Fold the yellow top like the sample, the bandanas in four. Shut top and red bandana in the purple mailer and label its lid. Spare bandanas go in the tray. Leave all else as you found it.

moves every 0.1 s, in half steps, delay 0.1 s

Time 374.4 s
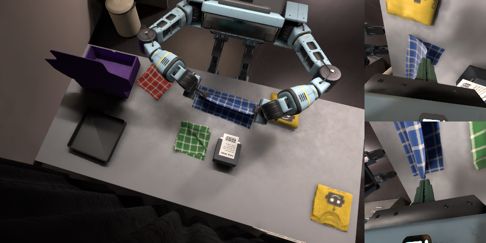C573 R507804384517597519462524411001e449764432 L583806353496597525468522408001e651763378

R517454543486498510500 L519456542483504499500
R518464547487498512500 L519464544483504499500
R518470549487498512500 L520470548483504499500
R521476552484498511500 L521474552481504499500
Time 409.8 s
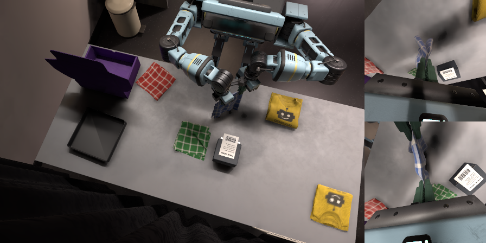C573 R538793363510599494549490414003e476757416 L561796374478595476549490413003e649751380

R493494506479524498500 L501498481479524498500
R493494506479524498500 L500498479479524498500
R494494508479524498500 L500498479479524498500
R496496507479524498500e480484516 L501500481479524498500
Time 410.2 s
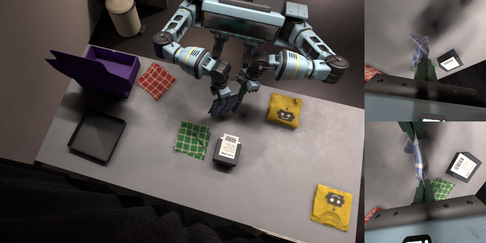C573 R536792364510597477533475409003e469756420 L562795370474590466532475409003e652751381

R496498507479524498500 L499500484479524498500
R496498507480524497500 L498500486479524500500
R496498507480524497500 L498498486479524500500
R498500507476522497500 L499500488476522497500
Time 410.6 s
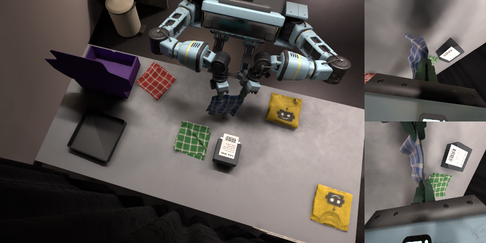C573 R535791366505592460516460410003e465753423 L561795366468585457515460410003e655753382

R498500507474518497500 L497500488474518497500
R497504505472516496500 L497500490472514498500
R498508507472514496500 L498502492472512496500e502496501
R500512508472512496500 L498504492470512496500e501494502
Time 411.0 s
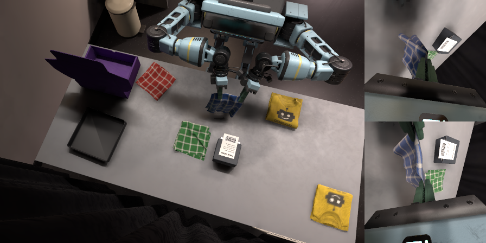C573 R534792367500582443502443418003e462752425 L561795364463576447502443418003e657754382

R500512506472512496500 L498504492470514496500e500504500
R500516506472512496500 L498504494472512496500e503508497
R500516506472512496500 L498506494472512498500
R502514506474510497500 L499506496474510497500
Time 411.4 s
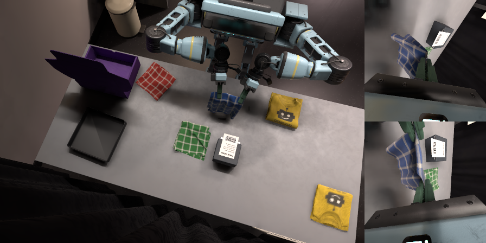C573 R534794368497568427493427432003e461754426 L560796363460564435493427432003e657754382

R502512506479510498500 L499504498480508497500
R502510506485508498500 L499504498485506498500
R501508504489504499500 L499502498489504499500
Re504496499
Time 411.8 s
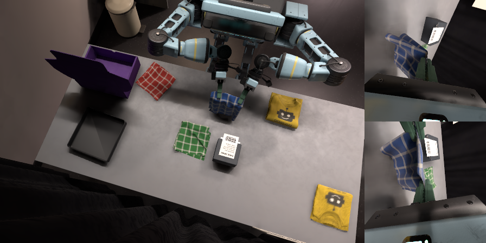C573 R535797370492556417487417445003e463757423 L560797362457554428487417445003e657757381

L500500500
hold
hold
R500500500499500498500
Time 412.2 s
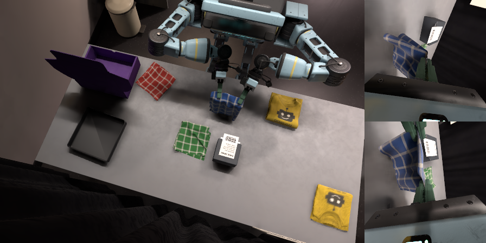C573 R535798370492554416487416447003e463756423 L560797362456553427486416447003e657757381

hold
hold
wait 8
R498500492 L498500492
R496500485500502500500 L496500485
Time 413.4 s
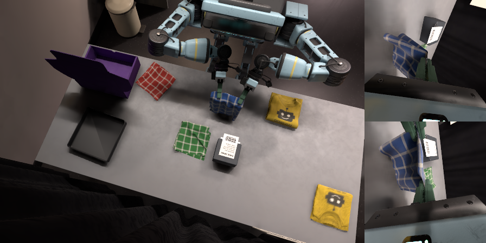C573 R535798370492554416486416447003e463757423 L560797362456553427487416447003e657757381

R491500476 L493502475500502500500
R489500470 L489502470
R487500462 L487500464
R486500458 L484500459e493496498
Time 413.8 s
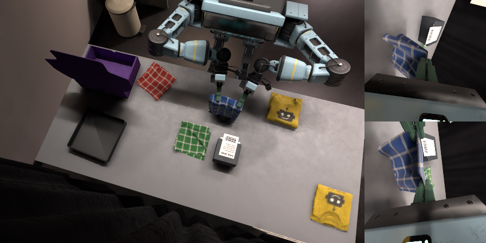C573 R533798365491554416486416447003e462757424 L559797357456553428486416447003e657758381

R485502456 L485500456e489500497
R483504457 L485502456e488506495
R483512457 L484512459e490510493
R484522465 L484522465498502501500
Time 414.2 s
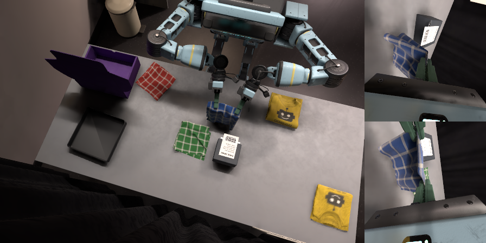C573 R530798356491554416486416447003e461759424 L555797348456553428486416447003e655758380

R493526492 L493528492
R504528520 L506530519500500500500
R511520538500502500500 L513520538502500499500
R513514546502502499500e503500497 L513514546504500499500
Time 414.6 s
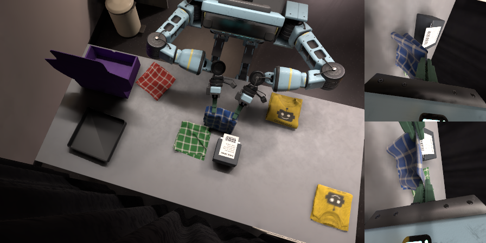C573 R528803353492554416486416447003e460763423 L554803345455553428486416448003e654762379

R514510548504500499500e502496499 L514510548
R514510548504500499500e506494498 L514510548504500499500
R513516546508500498500 L513514546507500496500e502494501
R512516542510500497500 L512516542510500497500
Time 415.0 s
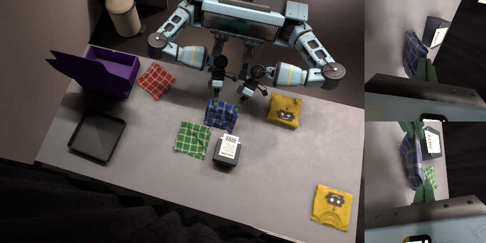C573 R531806363492556417485417446003e461763423 L557806356455555429485418446003e655763379

R512524540513500496500 L511524538512500497500
R511532538515500496500 L511534536515500496500
R511534536515500496500 L510534535515500496500
R510536535515500496500 L510536535515500494500
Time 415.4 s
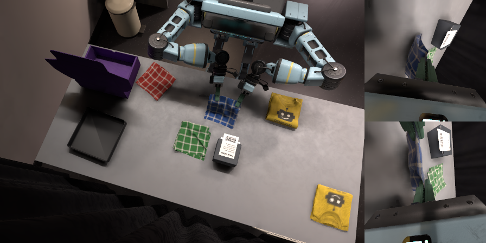C573 R534811372493563423483423439003e462764422 L559811364457562434483423439003e655763379

R510536533515500496500 L510538533517500493500
R509536531517502495500 L509538531517500495500
R508538529517500495500 L508540529517500495500e497510497
R506540527517500495500 L508540527517500495500e497508497
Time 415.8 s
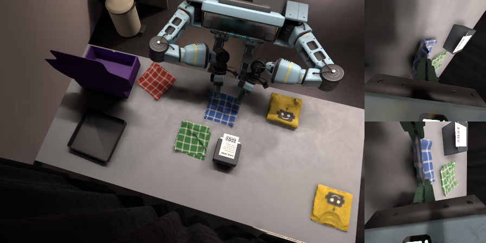C573 R536819379495572431480431430003e462768421 L561819371460571442480432430003e655766378

R505542526517500495500 L507542525517500495500e495510497
R507540525517500495500 L507542525517500495500e497514497
R506534519515500496500 L506534519513500496500e501514498
R504528515512500497500 L504528515512500497500
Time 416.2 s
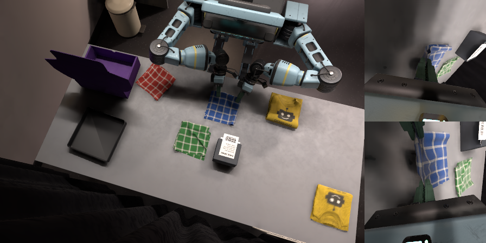C573 R537828385498580440478442422003e462773421 L563828377462579452478442422003e654768378

R503522510508500498500 L503522510510500497500
R503520510508500498500 L502520508508500498500
R501508504 L501508504
hold
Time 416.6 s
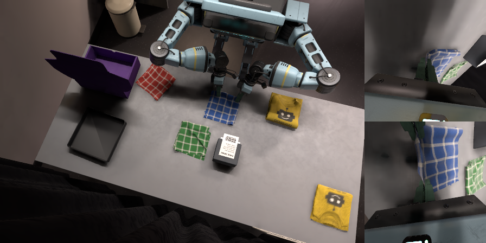C573 R538833388500584446477448418003e462775421 L564833379464583457477448418003e654770378

hold
hold
R500500500500500500510
R500500500500500500507 L500500500502500499506
R500498500 L500498500
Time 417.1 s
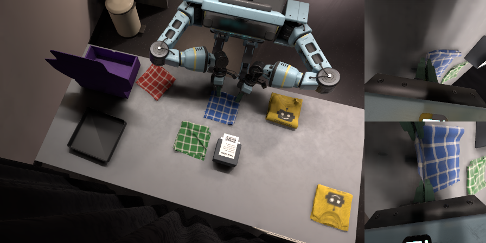C573 R538833388500585447477448418005e462775421 L564833380464583458477448418003e654771378

R501496502502498499505 L501496502502500499506
R501494504 L501494502
R501496504502500501505 L501494504502500499505
R502494506504500501500 L502494506504500499500
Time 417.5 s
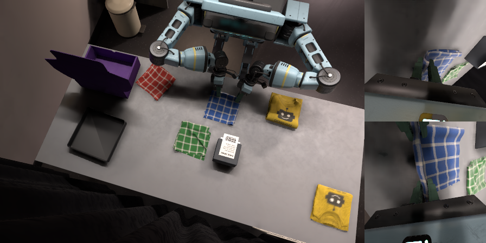C573 R538833388501585447478449417014e462775421 L564832380464584459477449417015e654770378

R502492508506500498505 L502492508506500498505
R503490512508500498500 L501490510508500498500
R503490512508500498500 L503490512508500498500
R503492510506500498500 L503492512506500498500
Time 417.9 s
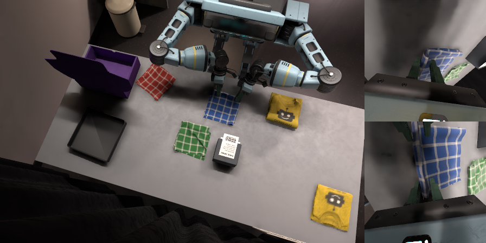C573 R539831390501587451477452415024e462774421 L564831382465586462476453415025e654769378

R502494508504500499500 L503494510504500499500
hold
R501498502502500499500
hold
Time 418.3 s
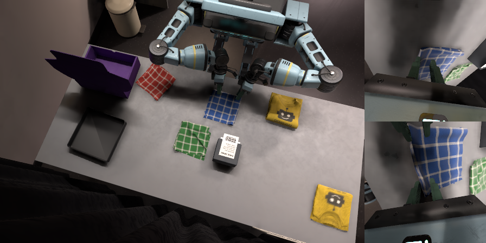C573 R539830392502589454477455414024e462773421 L565829384466587465476456414025e655767378

hold
R500500500500500500505 L500498500502500499505
R501490504504500499500 L501490504506500498500
R502480508510500497509 L503478510509500495508
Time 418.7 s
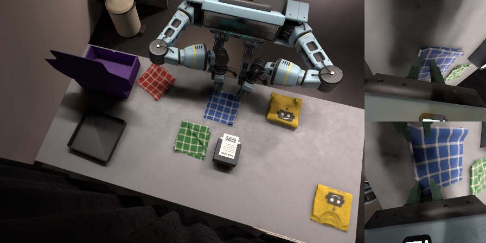C573 R539829392502589454477456413028e462773421 L565829384466588465476457413030e655767378

R501468512517500495500 L504468513517500493500
R501460512523500493506 L503460512523500493506
R497458505527500492500 L497460505527500492500
R491462498527500492505 L492462500527500492505
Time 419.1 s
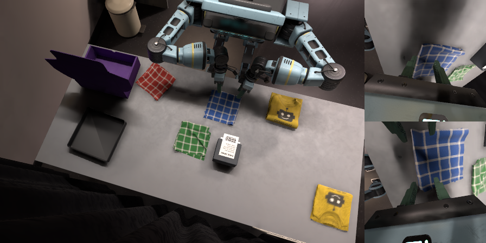C573 R540823394506593465475467409043e460770422 L566823386470592476474468409044e655763379

R481466491527500492500 L481466493527500492500e479480498
R473470485527500492505 L471468488527500492505
R465474479527500492500 L463474482527500492500
R461478474525500493500 L460478476527500492500
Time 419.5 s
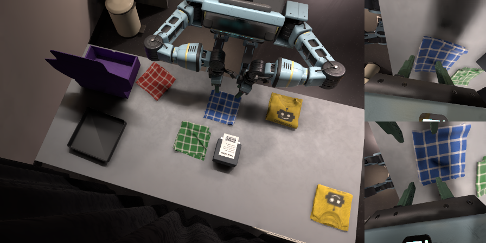C573 R536815393511598485474488404053e457769425 L562815384476597495473488404054e651759379

R465486475519500494500 L466486477521500494500
R474492481514500498500 L474492481513500496500
R486496489 L486498489506500498500
R497498497502500499503 L495500497502500499503
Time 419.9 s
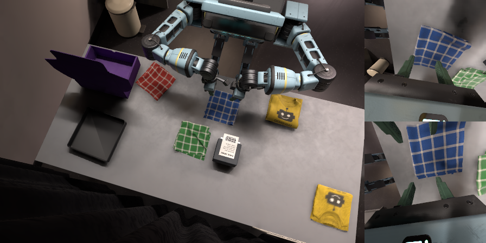C573 R529812388516599500474504404053e455770426 L555812380480597510473505404054e642760376

L500500500
hold
hold
hold
B500501500
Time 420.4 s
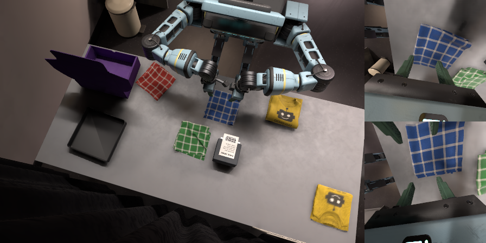C573 R528812387516599501474505404056e455770426 L554812379481597511473506404057e641760376

B500504500
B500507500
B500511500
B500515500
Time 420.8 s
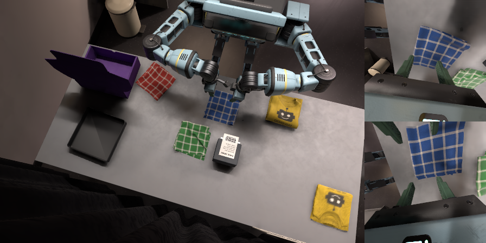C573 R530812387516599501474505404056e456770426 L556812379481597511473506404057e643760376

B500518500
B500521500
B500524500
B500527500
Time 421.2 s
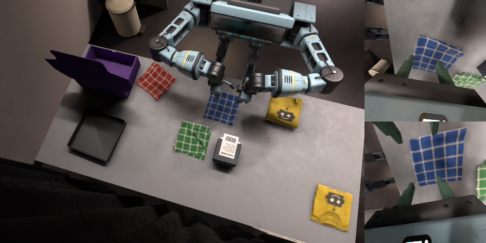C573 R538812384516599501474505404056e463770424 L564812376481597511473506404057e650760373

B500530500
B500532500
B500534500
B500536500
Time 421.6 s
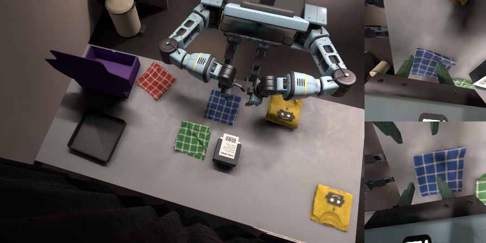C573 R551812381516599501474505404056e475770420 L577812373481597511473506404057e662760370

B500537500
B500538500
B500539500
B500539499
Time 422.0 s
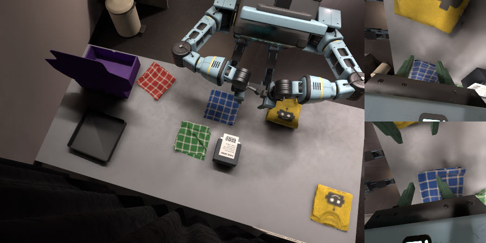C573 R567812376516599501474505404056e491770416 L592812368481597511473506404057e677760365

B500539499
B500538500
B500537500
B500536500
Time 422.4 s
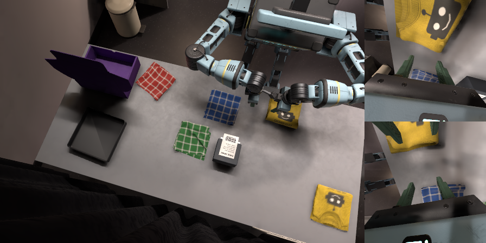C573 R583812372516599501474505404056e507770411 L608812363480597511473506404057e693760361

B500535500
B500533500
B500531500
B500528500
